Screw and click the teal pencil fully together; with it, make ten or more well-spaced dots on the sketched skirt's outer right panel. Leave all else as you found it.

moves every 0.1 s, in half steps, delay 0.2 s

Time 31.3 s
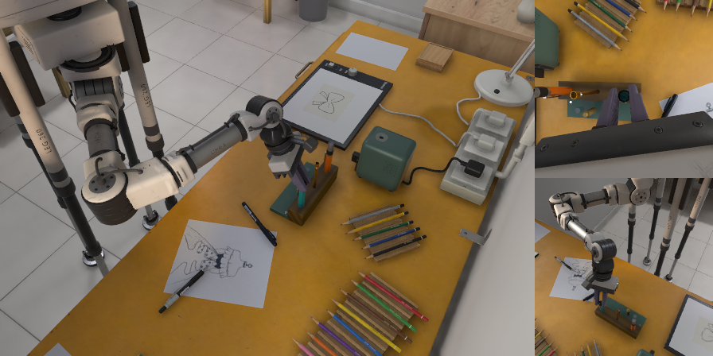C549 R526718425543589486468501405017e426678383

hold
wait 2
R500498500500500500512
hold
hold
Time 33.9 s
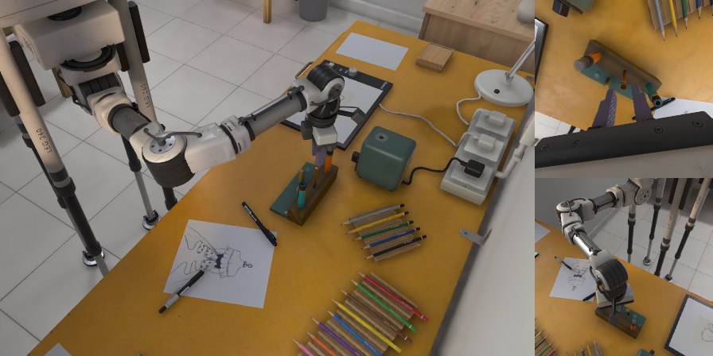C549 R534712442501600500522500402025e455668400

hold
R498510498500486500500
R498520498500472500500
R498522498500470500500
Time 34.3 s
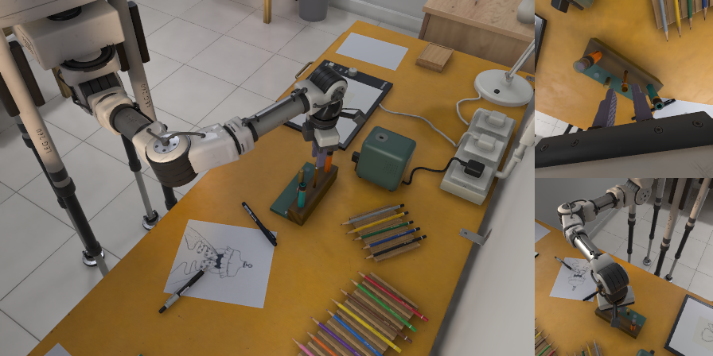C549 R534713442500600500523500403025e456669401

R500516498500476500500
R500508498500486500500
R500504500
hold
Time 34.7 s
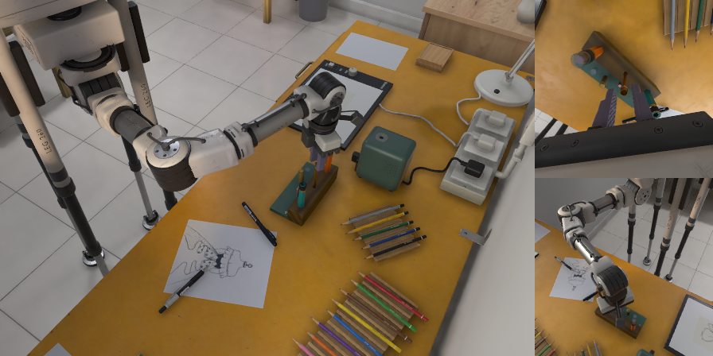C549 R534717442500600500541501409025e455672400

R500500500500500500475
hold
hold
hold
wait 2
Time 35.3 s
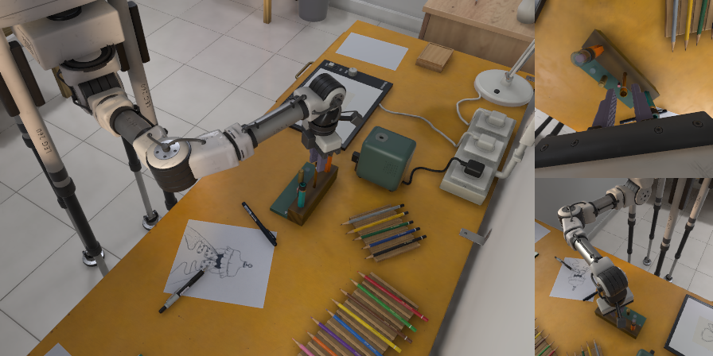C549 R534717441500600501543501410024e455672400

R500498500
R500480502500502500500e500484502
R500458502e500472504
R498428500500504500500e502460508
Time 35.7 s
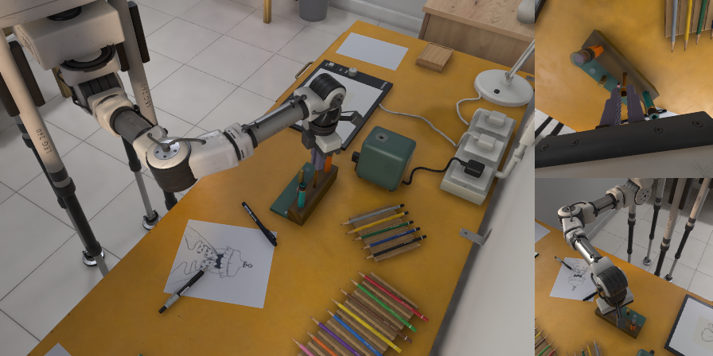C549 R534717441500600500543500410011e455672400

R498408498500506500500e500454510
R496394492500506500500e496446510
R490394484500504500500e492446508
R479408466500504500500e480454496
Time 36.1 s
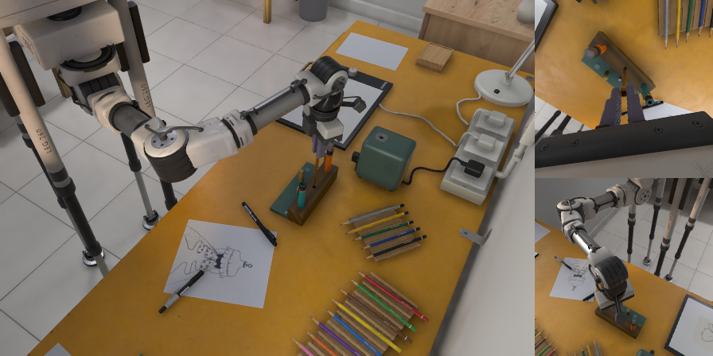C549 R534704441500600500541501409011e456665401

R469426451500506500500e476484485
R463454441500506500500e479528474
R465480443e479544472
R475506459500504502500e483538478
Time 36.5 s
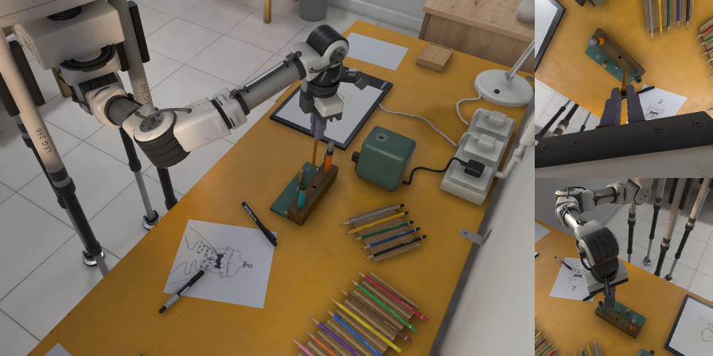C549 R530684435500600501537501407011e452656401

R485520476
R494526492
R498522496e488500492
R500514500
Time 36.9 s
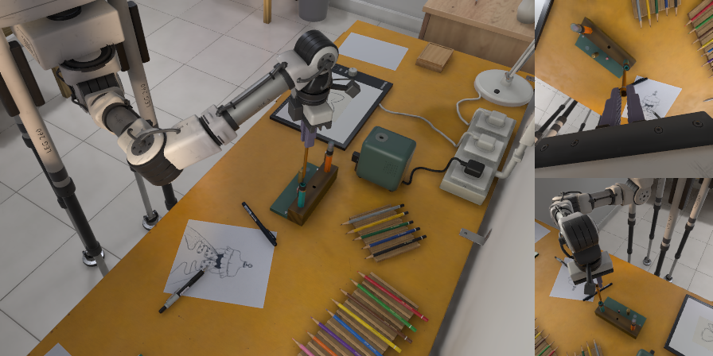C549 R524684426500600501535501406011e449664396

hold
hold
hold
R500518500500502500500e494496496
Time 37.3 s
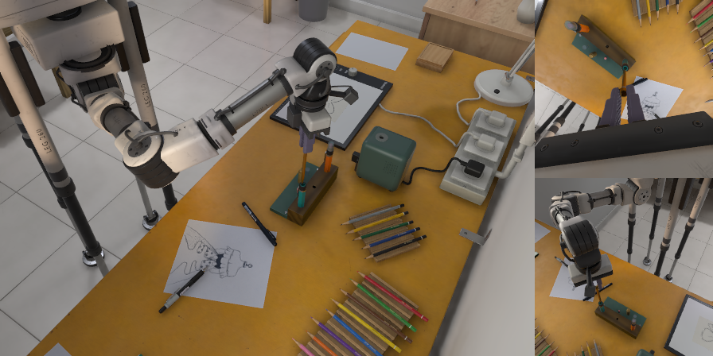C549 R524687426500600501535501406011e447664395

R502536500500506500500e482492490
R502556498500510500500e478486489
R502570498500512500500e480496488
R500578498500512500500
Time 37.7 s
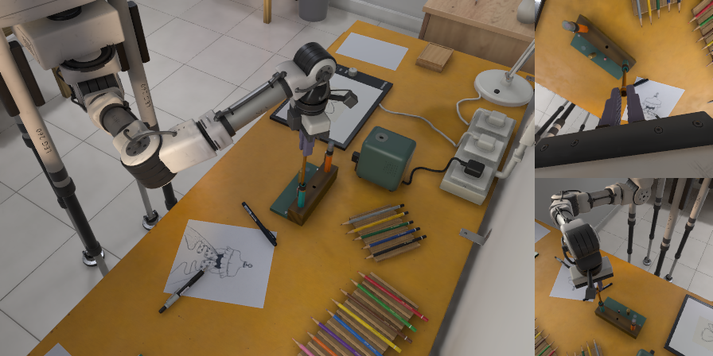C549 R524690426500600501533501406011e446663395

R502576498500510500500
R502568500500510500500
R502558500500508500500
R500542500500506498500e494516494
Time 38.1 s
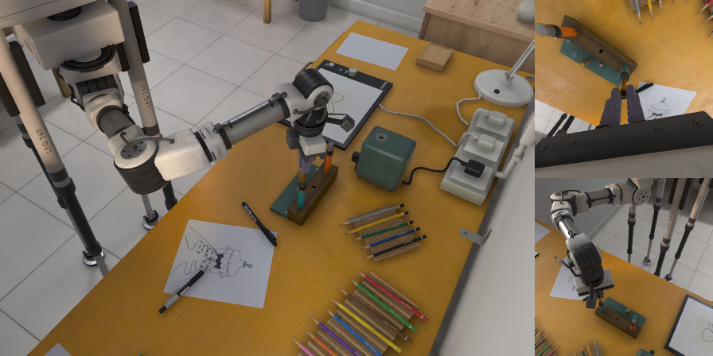C549 R524705426499600501525501403011e443666392

R500528498500504500500
R500516498500502500500
R500512500
R500506500
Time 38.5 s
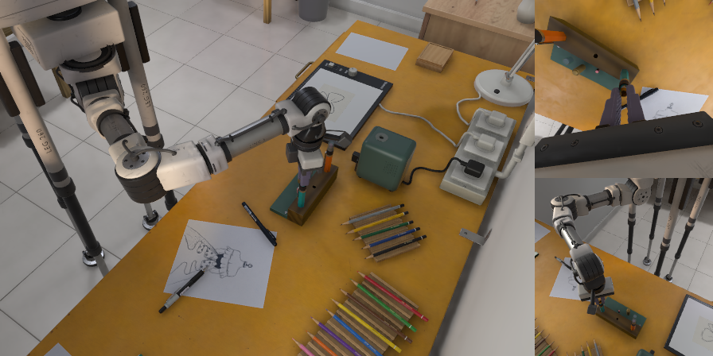C549 R524715426500600500521500402011e443670391

hold
hold
R500504500500546500500
R500504500500592500500e500496500
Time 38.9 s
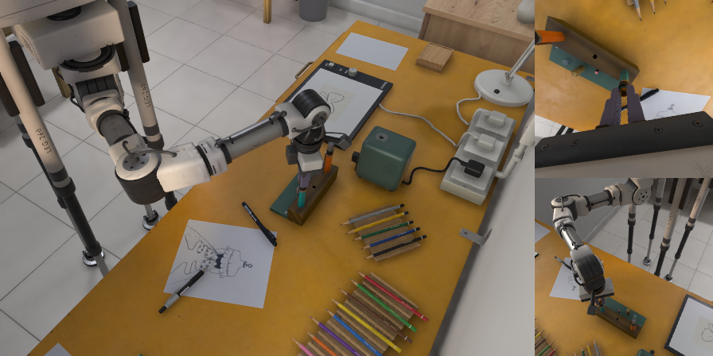C549 R524716426500600501520501402011e443671391

R500504500500612502500
R500504500502614502500e498490500
R500504500502616502500
R500504502502616502500e498490500
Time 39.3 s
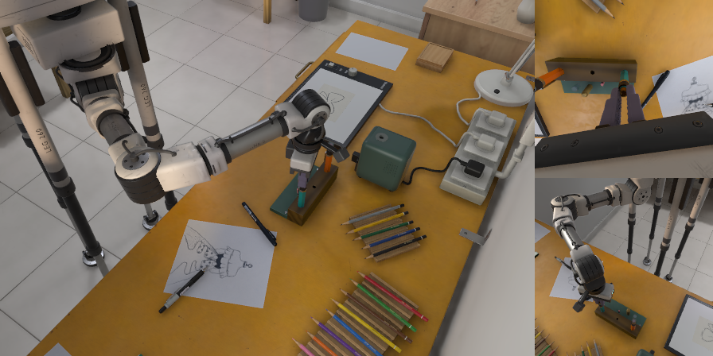C549 R525716426500600500470500405011e442671391

R500504502500614502500
R500504502500614502500e502492502
R500504500500616502500e496488500
R500504500502616502500
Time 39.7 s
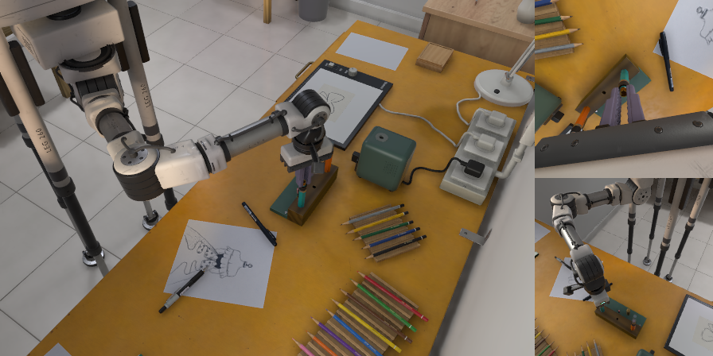C549 R525716426500600500406500466011e442669391

R500504500502616502500e496488500
R500504500500614502500
R500504500500614502500
R500504502500616502500e500490502
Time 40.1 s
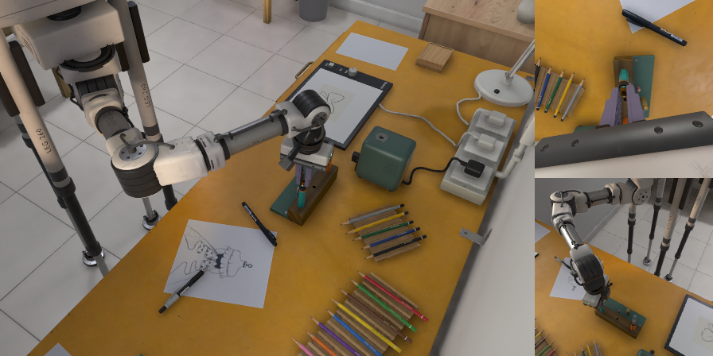C549 R525716425500600501411500546011e442666391

R500504502502616502500e498482502
R500504502502614502500
R500504500502614502500e498486502
R500504500502616502500
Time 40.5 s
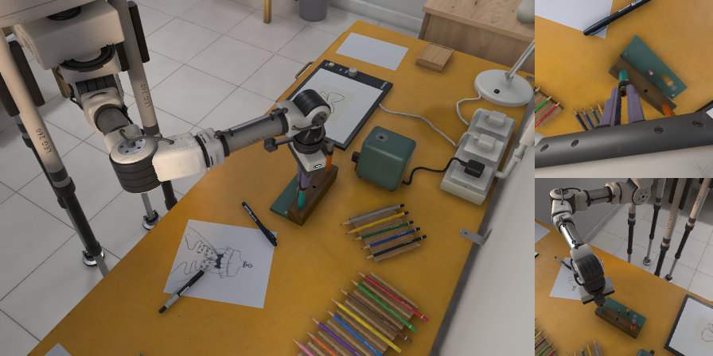C549 R525716426500600500473500596011e441663392

R498504502502616502500e496484502
R500504502502616502500
R500504502502614502500e498480504
R500504502502614502500
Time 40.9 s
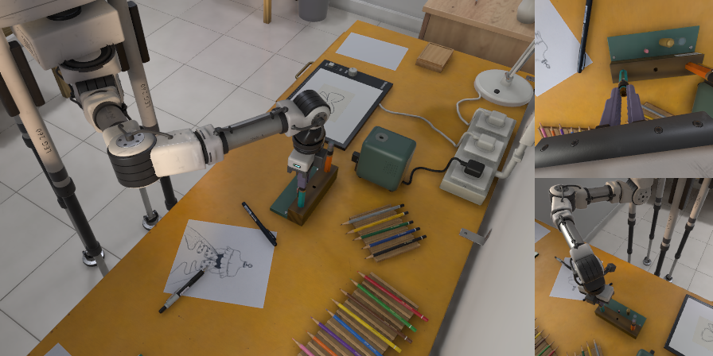C549 R525716425500600500552500586011e441660392

R500504502500616502500e496480504
R500502502500616502500
R500502502500614500500e498478506
R500502500502614500500
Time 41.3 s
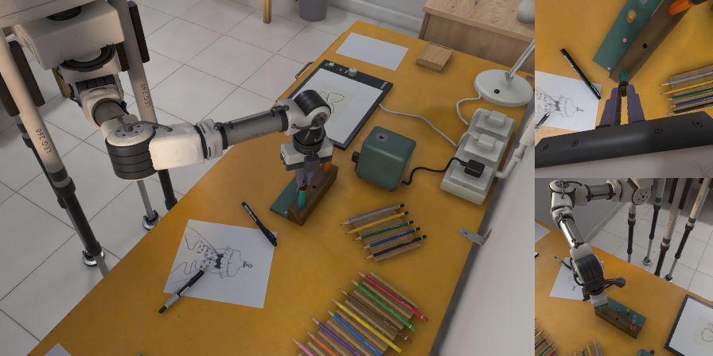C549 R525716426500600500598500520011e441656393

R500502500502614500500e498474508
R500502500502606502510
R500502502500568502500
R500502502500528500500
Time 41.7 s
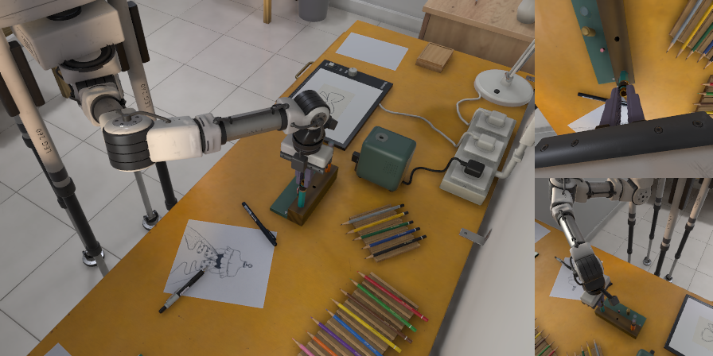C549 R525716425500600501587500451011e440652394

hold
hold
hold
R500500500500492500500
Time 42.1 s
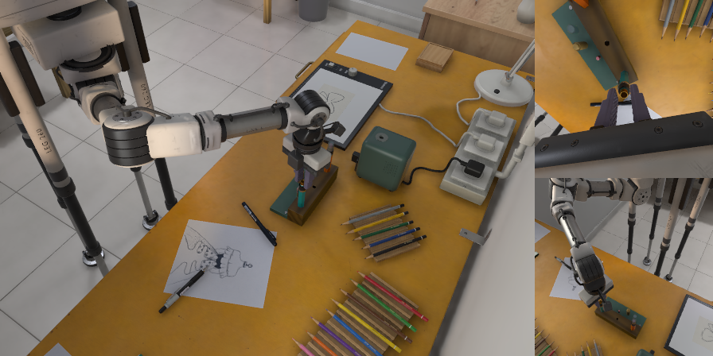C549 R525717426500600501568500427021e440650395

R500500500500454500500e502506498
R500500500500412500500
R500500500500390500500e502522494
R500500498500386498500
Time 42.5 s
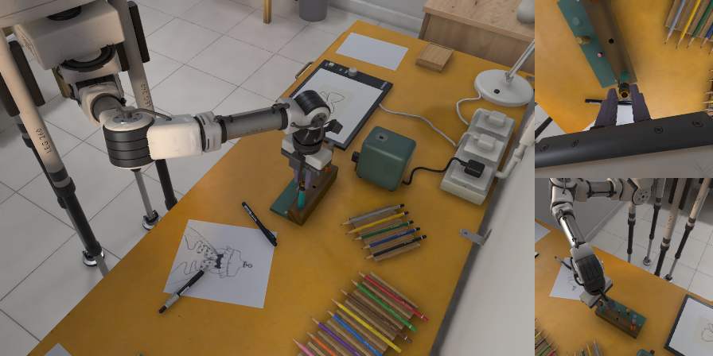C549 R525717426500600501582501443021e440650395

R500500500500386498500e502520494
R500498500498386498500
R500500500498386500500e502518496
R500500500500384500500
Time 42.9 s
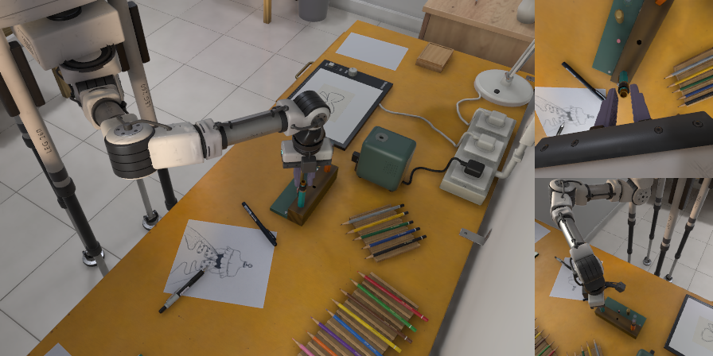C549 R524716426500600501598500521021e440655393

R500500500500384500500e502520496
R500500500500386498500
R500500500500386498500e502512498
R500500500500386500500
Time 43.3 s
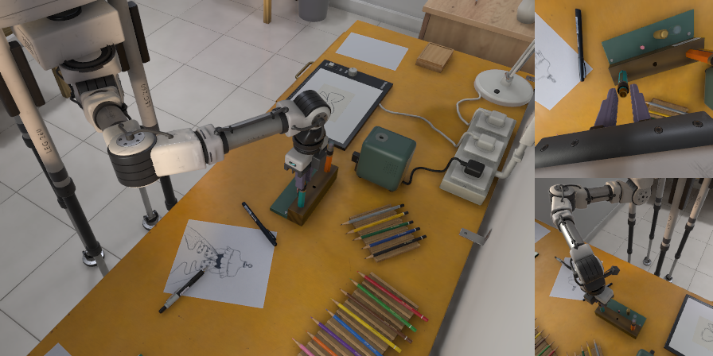C549 R525716426500600501551500586021e441660392

R500500500498386500500e504512500
R500500500500386498500
R500500500500386498500e502514498
R500500500500386498500
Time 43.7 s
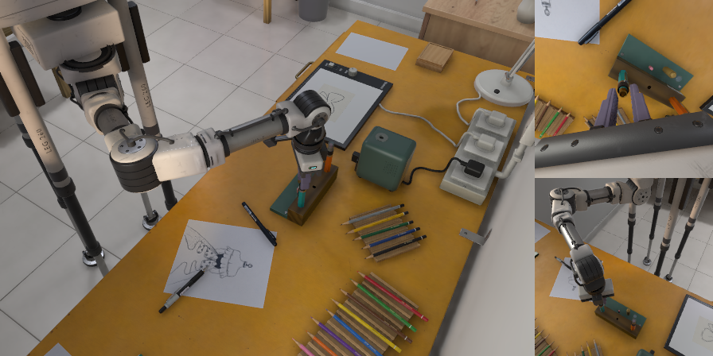C549 R525716426500600501472499596021e441663392

R500500500498384498500e504510500
R500500500498384498500
R500500500498386500500e502510500
R500500500500386500500e502508500
